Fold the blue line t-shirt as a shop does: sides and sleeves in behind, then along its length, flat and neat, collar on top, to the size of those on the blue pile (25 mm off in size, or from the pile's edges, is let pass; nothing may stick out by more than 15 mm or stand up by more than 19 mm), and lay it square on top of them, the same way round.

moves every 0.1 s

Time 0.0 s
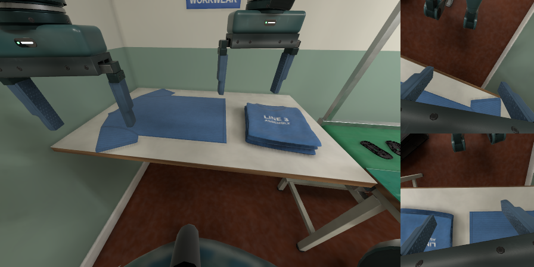C537 R525528322500600499400500492110e588485282 L455533296500600499400500492110e392490257 E496538

hold
B501502498
B502508492
B504515485
B506522478
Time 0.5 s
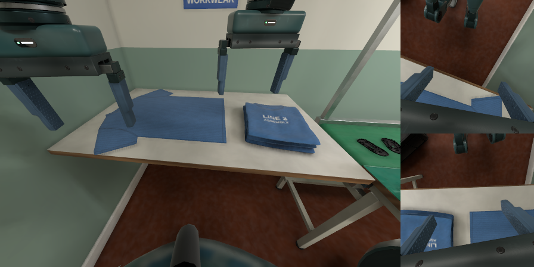C537 R525528322500600499400500493110e589485283 L455533296500600499400500492110e393490256 E496538

B508527473
B509531470
B510533468
B510532467
B509530469
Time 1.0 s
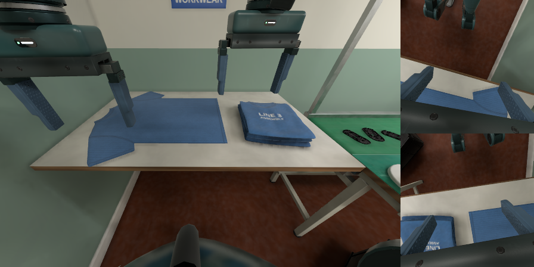C537 R525528322500600499400500493110e589485283 L455533296500600499400500492110e393490256 E496538

B508526473
B506521479
B504515486
B502507493
hold
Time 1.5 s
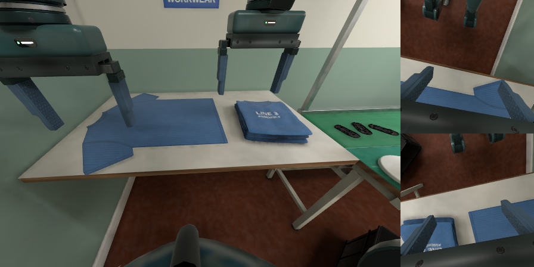C537 R526528322500600499400500493110e588485282 L455533296500600499400500492110e392490257 E496538

hold
hold
hold
hold
hold
R500510507500507500495 L491509505500493500495
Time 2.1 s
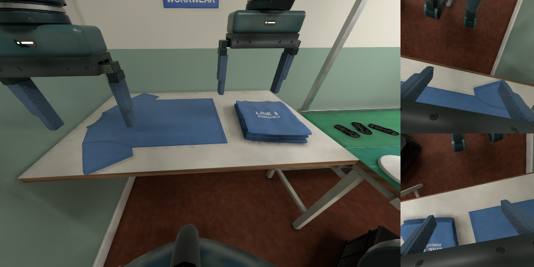C537 R525528322500600499400500493110e588485282 L455533296500600499400500492110e392490257 E496538

R500520514500514500489 L483519510500485500489
R499525518500517500500 L479523512500482500500
R499524517500518500495 L479522512500483500495
R500524517500518500500e495503507 L479522511500483500500e489510495
R500524517500517500495e494503507 L479522512500483500495
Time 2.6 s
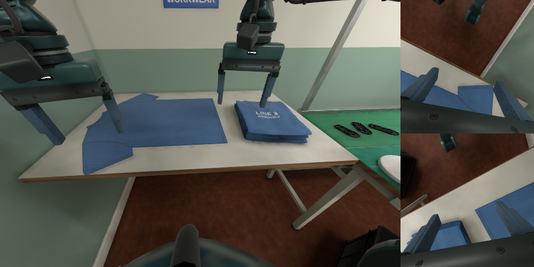C537 R525540330500600499403500523094e586488286 L445544302500600499407500463094e386496256 E496538

R500524517500517500500e494504507 L479521512501483500500
R500524517501517501494 L480522512501482500494
R500523517501517500500 L480522511500482500500
R500524517500518500495 L479522511500483500495
R499524517500517500500 L479522512500483500500
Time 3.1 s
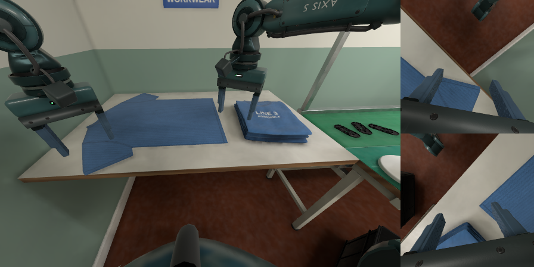C537 R525553339500600499415500553078e582491291 L433556308501600500424500435078e380502254 E496538

R500524517500517500495e497514514 L479522512500483500495e491517502
R500523517501517500500 L480522512500483501500e490520503
R500524517501517500494 L479522511500483501494e490521502
R500523517500517500500e496516514 L479522511500483500500e492518500
R500524517500518500495e498520515 L479522512501482500495e493514499
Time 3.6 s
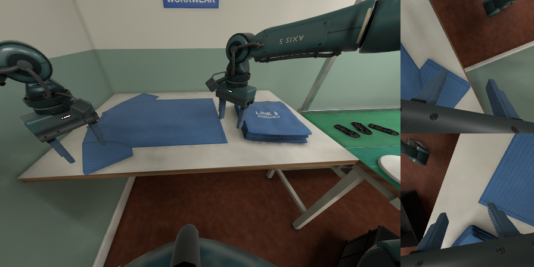C537 R525566349500600499436501577067e580498298 L422568314500600499449500414067e376512255 E496538

R500525518500518501500e495516512 L480521512501482500500e494516500
R500524517501517501495e492512510 L480522511500483500495e494517501
R500523517501517500500e494517512 L479522511500483500500
R500524517500517500495e495520513 L480521512500483500495
R500525517500517500500 L479522512500483500500e496515502
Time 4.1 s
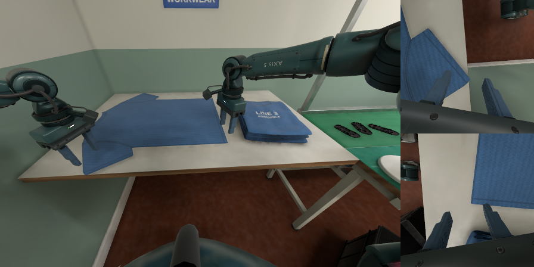C537 R525577357500600500462500592053e576507305 L412579320500600500476500403053e373519256 E496538

R500524517500517500494 L479523511500483500494
R499523517500517500500 L479523511500483501500
R500522516501516500500e494520509 L481520511501484501500
R500514509501510500500e499516506 L488512507501490500500
R501505503
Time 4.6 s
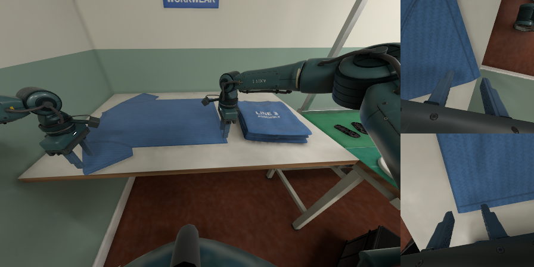C537 R525590366500600500492500600046e572517310 L401590325500600500507500400046e372524257 E496538

hold
hold
hold
hold
hold
L501500500e503489501
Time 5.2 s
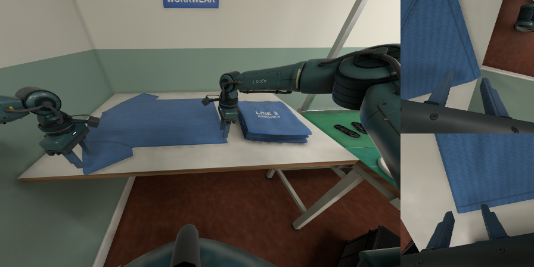C537 R525590366500600500492500600046e572517310 L401590325500600500507500400046e372524257 E496538

Le505482501
Le507481503
Le507482502
Le508481502
Le508483502
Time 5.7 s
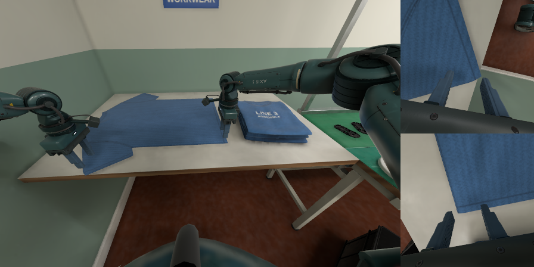C537 R525590366500600500492500600046e572517310 L401590325500600500508500400046e376515258 E496538

hold
hold
R500504501 L500504501
R500508501 L500509502
R500511501 L500511502e498509504
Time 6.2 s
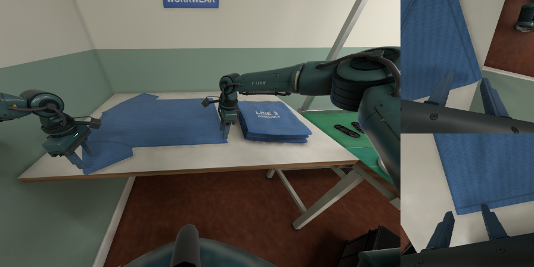C537 R525592366500600500492500600046e572517310 L401593326500600500507500400046e377513259 E496538

R499511501 L500510502e497511503
R499511501 L499510502e497510503
R500510501 L499510502e498508503
R500510502 L500510501e498508502
R500510501 L500510501e499508503
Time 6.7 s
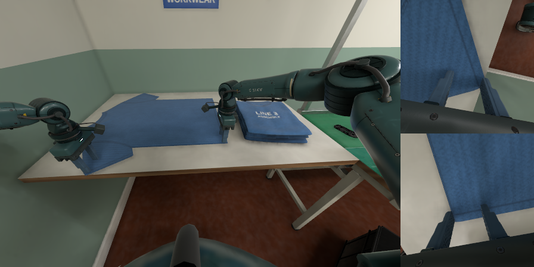C537 R525598367500600500492500600046e571521311 L401598327500600500507500400046e376518261 E496538

L500506501e499505501
hold
hold
hold
R499501501 L500501500
R500502500 L500502500e498505499
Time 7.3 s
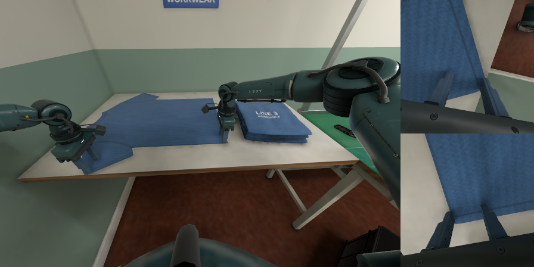C537 R525599367500600500492500600046e571521312 L401599327500600500507500400046e375519261 E496538

R500503500 L500503500e498508501
R500502500 L500503500e498507500
R500502500
hold
R500501500
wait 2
R500502500 L500502500
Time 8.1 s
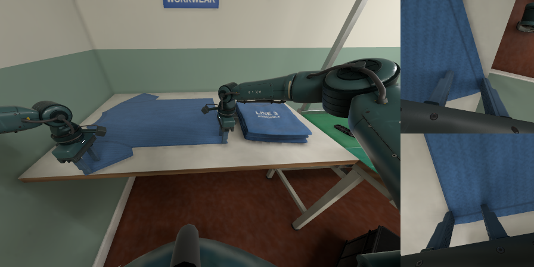C537 R525600367500600500492500600046e571522312 L401600327500600500507500400046e374522261 E496538

R500503500 L500503500e499505501
Le498507500
L499503500
hold
hold
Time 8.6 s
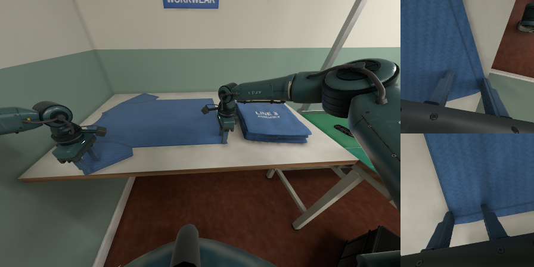C537 R525600367500600501492499600046e571522312 L401600327500600500507500400046e374523261 E496538

R500503500499500500495 L500503500500500500495
hold
hold
hold
R500503500500500500495 L499503501500500500495
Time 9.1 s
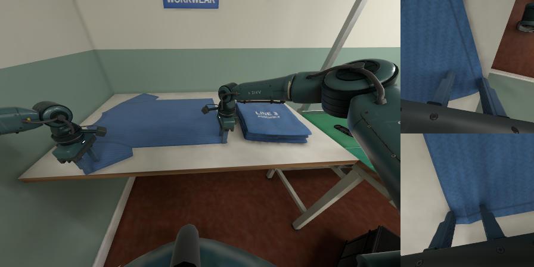C537 R525600367500600500492500600037e571522312 L401600327500600500507500400037e374523261 E496538

hold
L500503500
hold
hold
R500503499499500500496 L500503500500500500496
hold
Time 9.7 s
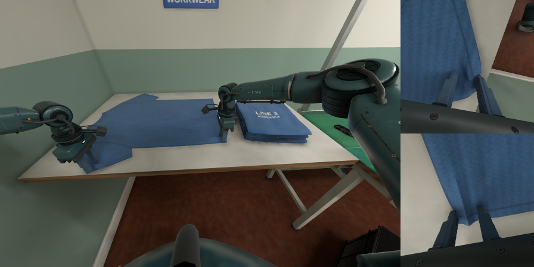C537 R525600367500600500492499600032e571522312 L401600327500600500507500400032e374523261 E496538

hold
R500503500500500500495 L500503500500499500495
hold
L499503500500500500500
hold
hold
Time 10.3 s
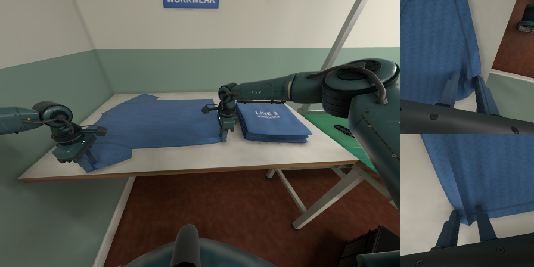C537 R525600367499600501492499600027e571522312 L401600327500600500508500400028e374523261 E496538

R500503499499500500496 L500503500500500500496
hold
hold
R500503500499500499495 L500503500500500500495
hold
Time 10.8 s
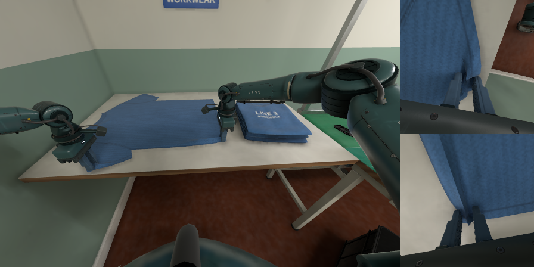C537 R525600367500600500492500600019e571522312 L401600327500600500508500400019e374524261 E496538

hold
hold
R500503499500500500496 L499503500500500500495
hold
hold
hold
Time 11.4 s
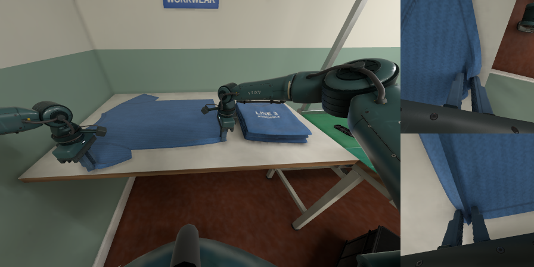C537 R525600367500600501492499600015e571522312 L401600327500600500508500400014e374524261 E496538

R500503500499500500495 L500503500500500500496
hold
hold
hold
R500503500500500500495 L499503500500500500495
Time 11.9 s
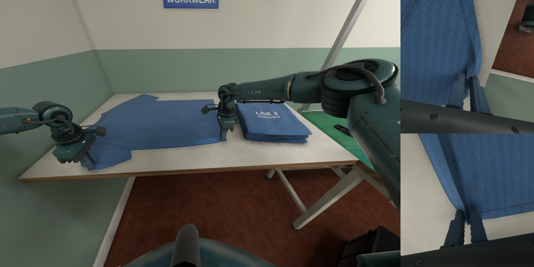C537 R525600367500600500492500600007e571522312 L401600327500600500508500400007e374524261 E496538

R500503500500500500495 L499503500500500500495
hold
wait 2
R501503500499500500490
hold
hold
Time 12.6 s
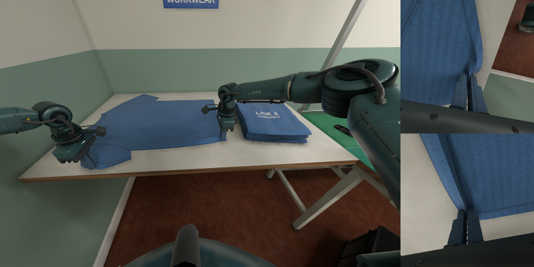C537 R525600367500600500492500600004e571522312 L401600327500600501508500400004e374524261 E496538

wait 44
R500501498 L500500499
R500498497 L500497498
R501496497 L500495497e497503495
R501494497 L500493497e497505496
R500494498 L500493497e497504496
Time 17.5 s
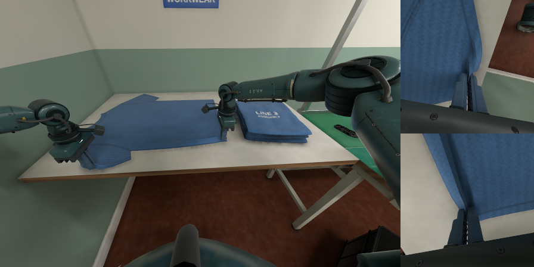C537 R525598366500600500492500600004e572520311 L401598326500600500508500400004e373524259 E496538

R500495498 L500493497e498503497
R500497498 L500496498e499502498
Le500501500
hold
hold
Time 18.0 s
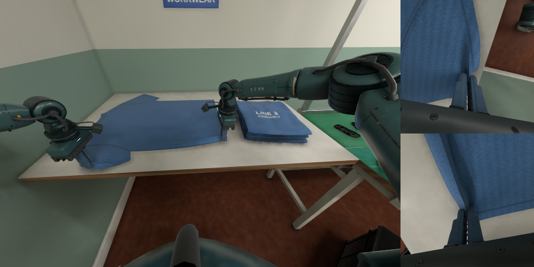C537 R525597365500600500492500600004e572519311 L401596325500600500508500400004e372525258 E496538

hold
R498500500 L498500500 B500498500
R495500500 L495500499 B500495500
R493500499 L492500499 B500492500
R491500499 L490500499 B500490500
R488500499 L488500499 B500488500
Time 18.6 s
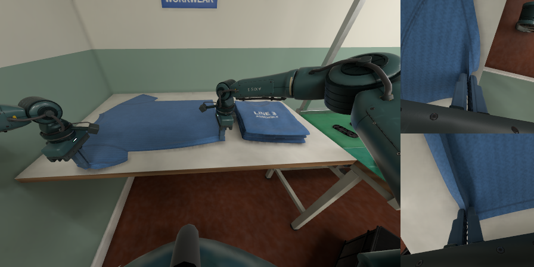C537 R522597365500600500492500600004e570520311 L398596325500600500508500400004e371526256 E496538

R486501498 L487500499 B500487499
R486501498 L486500498 B500486499
R486500499 L486500498 B500486499
R487500499 L487500498 B501486500
R488500499 L489500499 B501488500
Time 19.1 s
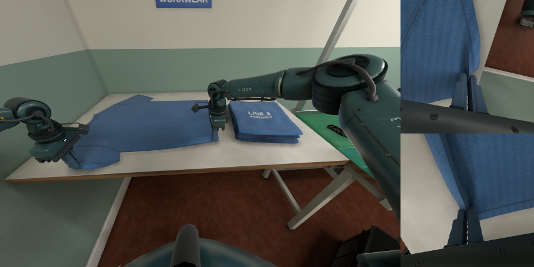C537 R514597364500600500492500600004e565520312 L391596324500600501507500400004e370528253 E496538

R490500499 L490500499 B500490500
R493500499 L492500499 B500492500
R495500499 L495500499 B500495500
hold
hold
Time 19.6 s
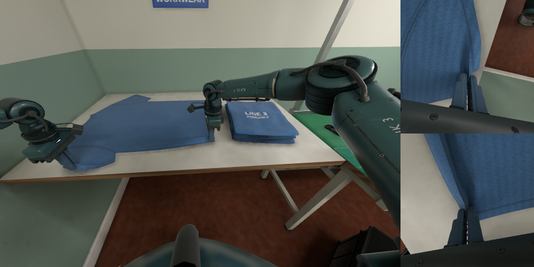C537 R511597364500600500492500600004e562521312 L387596324500600500508500400004e369528252 E496538

hold
hold
hold
R500499497 L501499496
R501498493 L501498493
R502498490 L501498491e496508491
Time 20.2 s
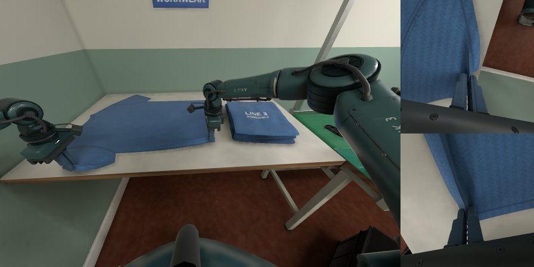C537 R511596362500600500492500600004e563520312 L388596322500600500508500400004e369529250 E496538

R502499489 L501498490
R502500488 L502499487
R503499487 L503499486
R503500484 L503500484
R503500482 L504500482
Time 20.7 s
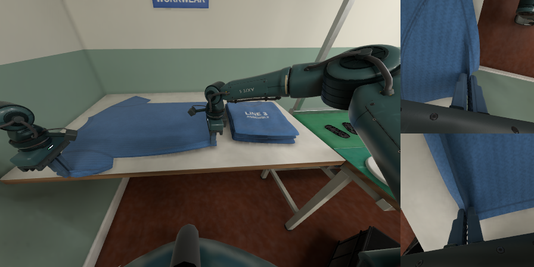C537 R513596355500600500492500600004e568517311 L389595315500600501508501400004e367532244 E496538

R504500480 L504500480
R505500479 L504500478
R505500477 L505500477
R505500477 L505501477
R505500476e510489493 L505501476
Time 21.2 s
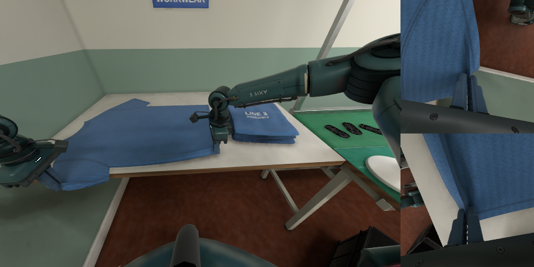C537 R515596344500600500492500600004e575512308 L392595304500600501507501400004e365538233 E496538

R506500476 L505500476
R505500476 L505500477
R506500477 L505500477
R505500478 L505500477
R505500479 L505501478
